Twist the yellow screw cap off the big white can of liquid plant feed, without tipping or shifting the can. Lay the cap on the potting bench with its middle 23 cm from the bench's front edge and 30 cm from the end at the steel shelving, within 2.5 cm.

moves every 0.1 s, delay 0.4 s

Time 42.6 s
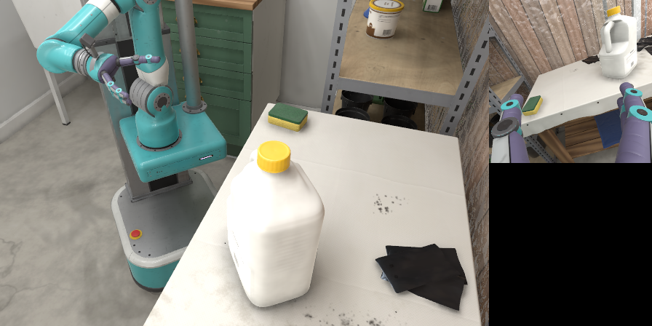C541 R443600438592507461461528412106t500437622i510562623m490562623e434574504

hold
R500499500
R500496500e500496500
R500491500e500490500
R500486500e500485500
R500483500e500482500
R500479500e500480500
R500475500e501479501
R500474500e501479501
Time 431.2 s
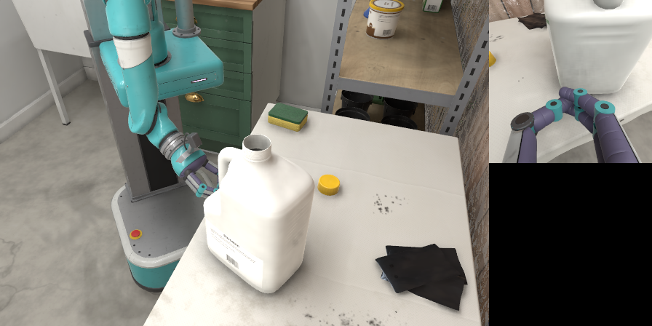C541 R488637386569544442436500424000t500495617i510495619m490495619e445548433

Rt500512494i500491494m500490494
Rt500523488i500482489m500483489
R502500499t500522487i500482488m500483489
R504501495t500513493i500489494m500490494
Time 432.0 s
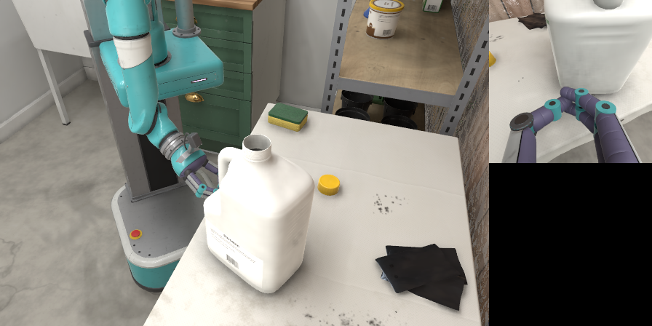C541 R488637386569544442436500424000t500496616i510495619m490495619e446548433

R507500495500501500500t500492503i500506503
R508500497500503500500
R511499498500504500500t500507498i500497499m500494498
R513499497500505500500t500519491i500489494m500485492
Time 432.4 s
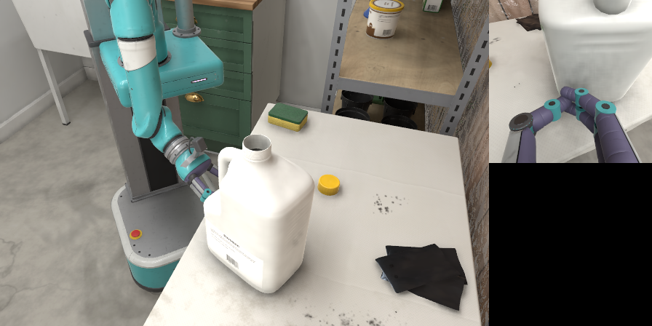C541 R491637382569544442436500424000t500493617i510496620m490497620e447549433

R514500497499505500500t500524486i500486491m500481488
R514500496499505501500t500518490i500490495m500486491
R514500496500505501500t500509495i500497499m500493496
R513499496500505500500t500504499i500500501m500496498
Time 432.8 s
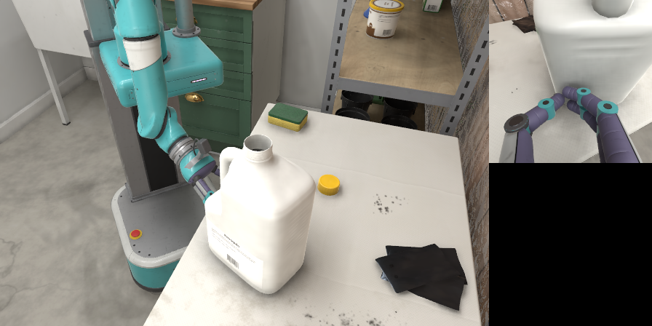C541 R493638381567544440433501426000t500487620i510497619m490501622e450550434

R512500495500505500500t500512493i500493496m500489493
R511500495500504500500
R510500495500504500500t500513492
R509500496t500513493
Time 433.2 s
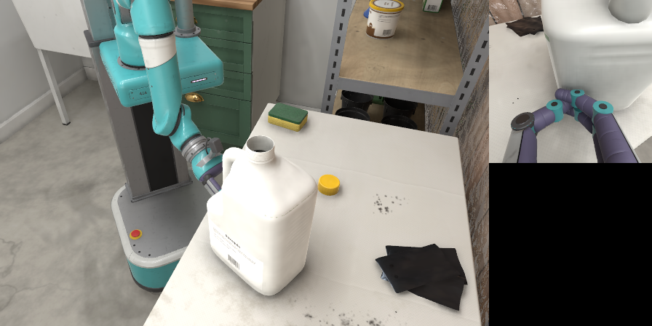C541 R498638381562544435428500431000t500497615i510490616m490494618e455550436

R507500496
Rt500513493
Rt500511494i500493497m500488494
Rt500508497i500496499m500491496
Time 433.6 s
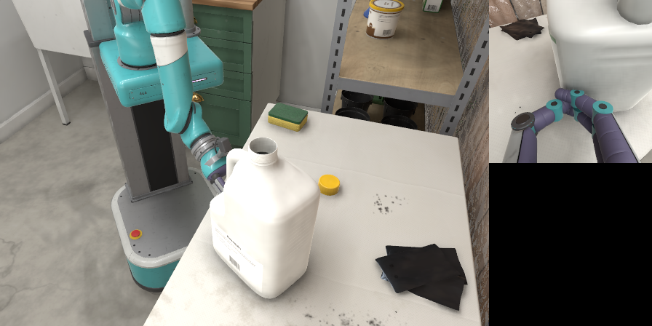C541 R501638381558544432424500435000t500497616i510490616m490493618e459550437

Rt500504498i500499500m500494497
Rt500501500i500502501m500497499
Rt500497501i500505502m500500501
Rt500501500m500502500
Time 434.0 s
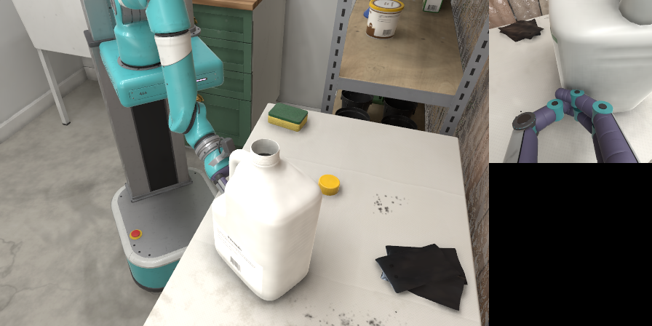C541 R502638380558544431423500436000t500497617i510491617m490493619e461550438

Rt500502500i500503502m500500499
Rt500503499m500499498
Rt500504499i500501501m500498498
Rt500504498m500497497
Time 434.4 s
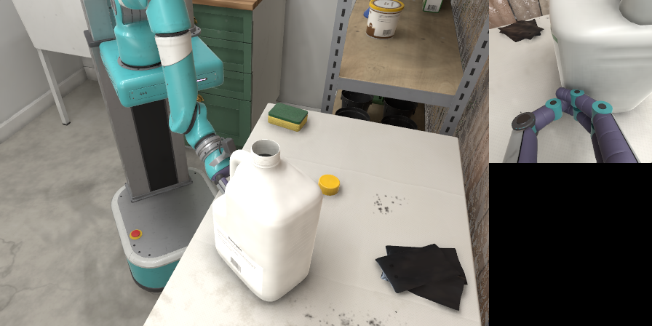C541 R503638380558544431423500436000t500495618i510491618m490494621e461550438

Rt500505498i500500499m500496498
Rt500502499i500502501m500498499
Rt500494503i500507504m500504502
Rt500492503i500508504m500505502
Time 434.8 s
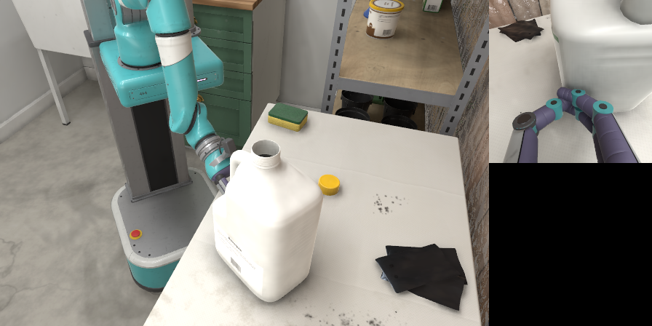C541 R503638380558544431423500436000t500496618i510492618m490496620e461550438

hold
Ri500508504
Rm500504501
Ri500509504
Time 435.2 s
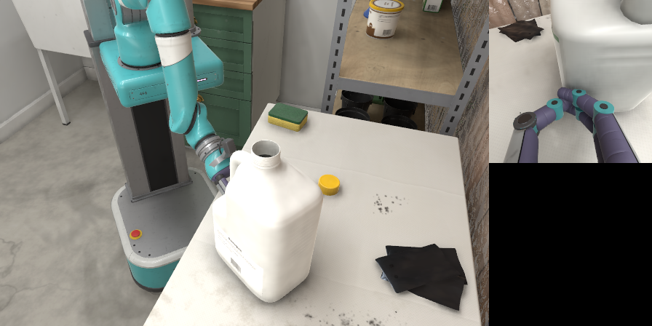C541 R503638380558544431423500436000t500496618i510493618m490496621e461550438

Rt500493502
hold
Ri500509504
Rt500494502m500501501
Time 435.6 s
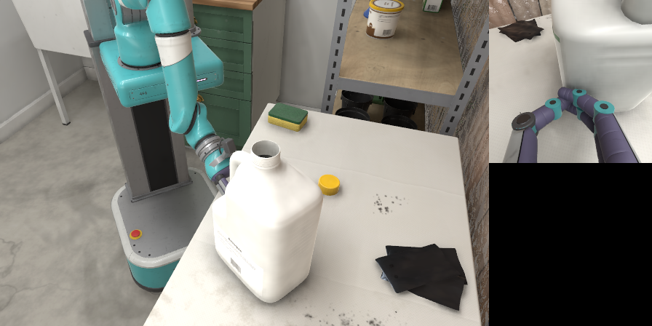C541 R503638380558544431423500436000t500494619i510493618m490498621e461550438

R500500500i500510505
R497500504t500489503i500517506m500506502
R493500509500501500500t500478503i500527507m500521502
R491500513499503500500t500470502i500542505m500530501
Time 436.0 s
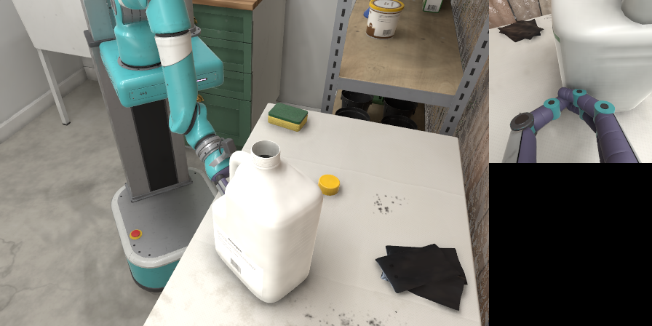C541 R503638380558544431423500436000t500493619i510493618m490501622e460550438

R492500513499505499500t500476500
R496500511499507499500t500486500i500527499m500520499
R502500509499508499500t500495500i500512498
R506500506499508499500i500504499
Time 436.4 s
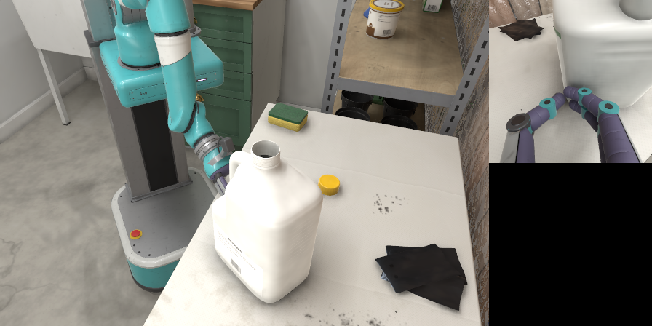C541 R501637381557544431423500436008t500483621i510504622m490507624e460549438

R507500504499507499500
R505500503499505500500t500501500i500499500
R504500502499504500500
Ri500499500
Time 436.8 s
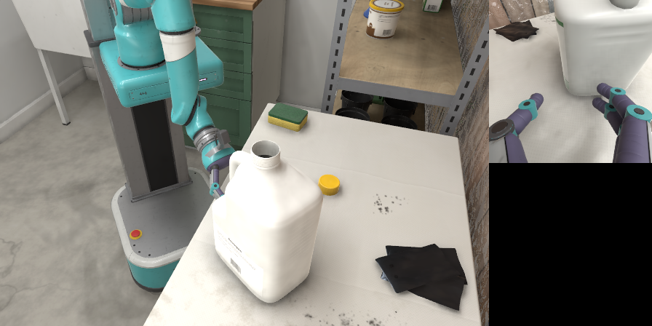C541 R500637386550542425417500444062t500461622i510539623m490535624e465549441

Rt500501500i500498500
hold
hold
hold
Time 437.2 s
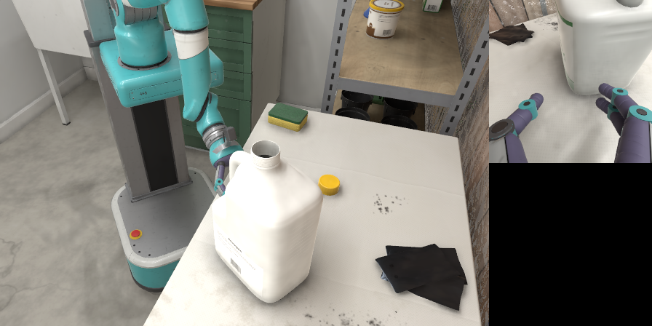C541 R502637387545541421413500450062t500461622i510538623m490537623e469550443

hold
hold
hold
hold
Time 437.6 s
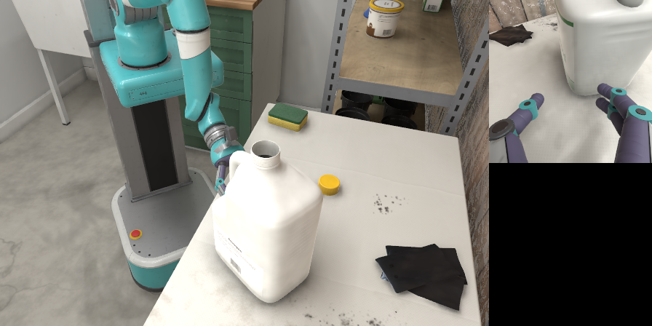C541 R502637387545541421413500451061t500462622i510537623m490537623e469550443

hold
hold
hold
hold
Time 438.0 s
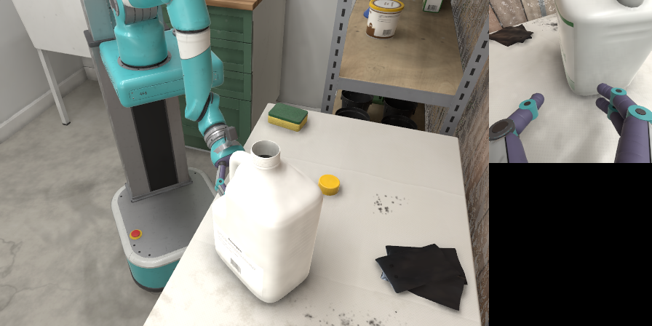C541 R502637387545541421413500451060t500462622i510537623m490537623e469550443

hold
hold
hold
hold
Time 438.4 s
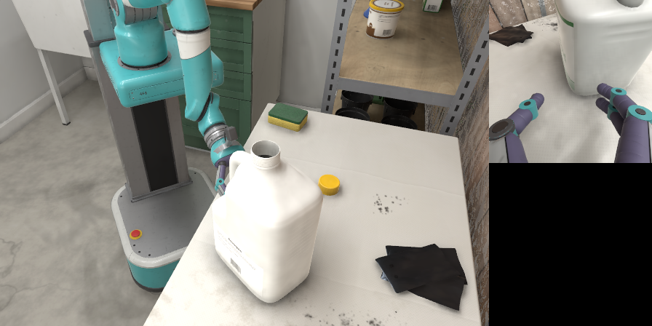C541 R502637387545541421413500451060t500462622i510537623m490537623e469550443

hold
hold
hold
hold
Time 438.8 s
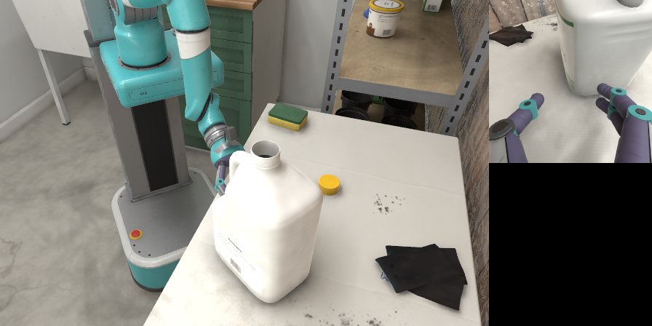C541 R502637387545541421413500451060t500462622i510537623m490537623e469550443

hold
hold
R500500499
R502500496
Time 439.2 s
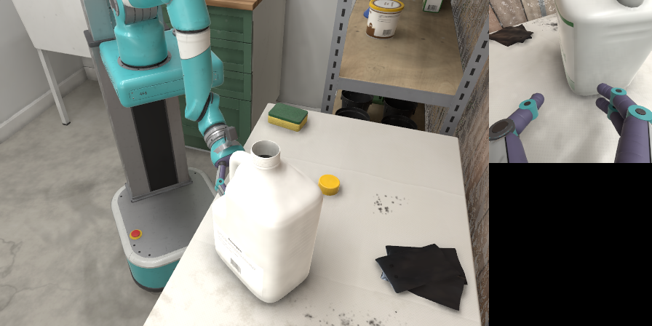C541 R502637387545541421413500451060t500462622i510537623m490537623e469550443

R505500494
R507500493500501500500
R507500493500502500500
R506500493500502500500
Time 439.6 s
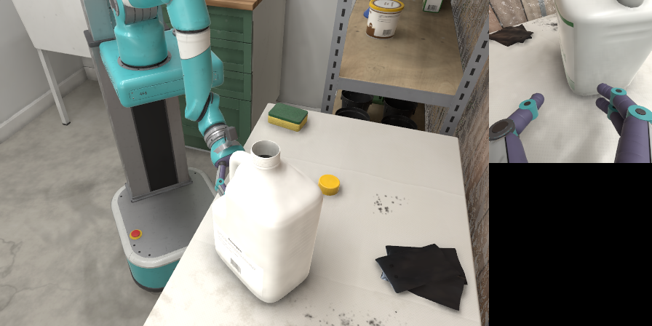C541 R502637387545541421413500451060t500462622i510537623m490537623e469550443

R505500494500502500500
R506500495500503500500
R510500495500504500500
R513500495500504500500
